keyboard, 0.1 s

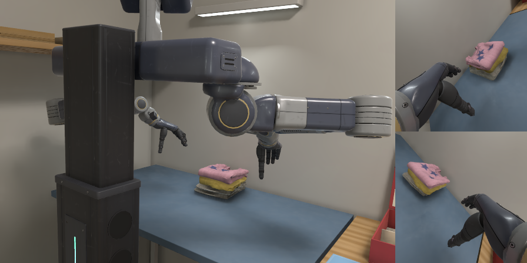R 239 297 1130, 6 98 20, 27 -21 94, 96, tips 15 -12 123, 21 106 124, 4 106 125, -13 107 122, -28 104 102. L -97 296 1424, 19 98 9, -88 21 -43, 96, tips 15 12 123, 21 -106 124, 4 -106 126, -13 -107 122, -28 -105 102. Base. Camera 484, 1 16 99, 100 -4 0

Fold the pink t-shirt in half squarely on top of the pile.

R> s10 L> a5 s4
